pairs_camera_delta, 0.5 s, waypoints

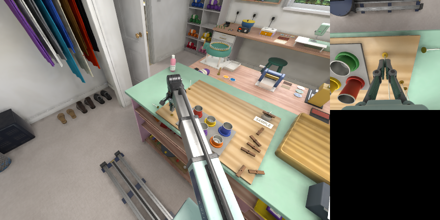R 49 -7 884, 0 68 73, -73 -50 47, 2. Base. Camera 724, 0 -68 -74

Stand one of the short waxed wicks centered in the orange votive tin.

position x=+19 y=-19 z=-45 grip=-2 | base forward=+0 left=+0 turn_left=+0.0
